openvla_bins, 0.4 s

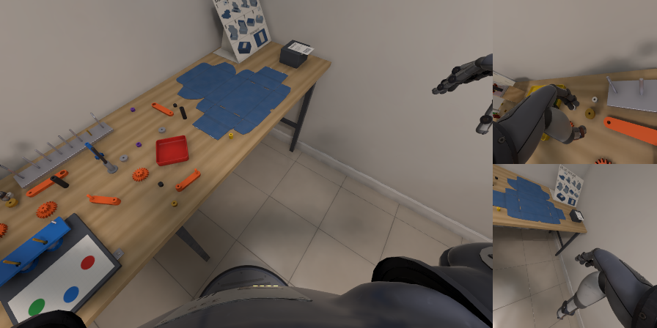R 429 -115 401, 0 56 83, -14 -82 55, 96, tips 15 -12 123, 21 106 124, 4 106 125, -13 107 122, -28 104 102. L -721 97 569, 1 56 83, 100 -5 3, 42, tips 15 -19 125, 24 -75 125, 7 -75 125, -10 -40 66, -21 -39 60. Base. Camera 1396, 0 -56 -83

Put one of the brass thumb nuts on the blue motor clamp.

128 128 128 128 128 128 255 128 128 128 128 128 128 128 128 128 128 128 128 128 128 128 117 125 140 128 120 117 111 128 128 128 128 128 128 128 128 128 128 128 128 128 128 128 128 128 128
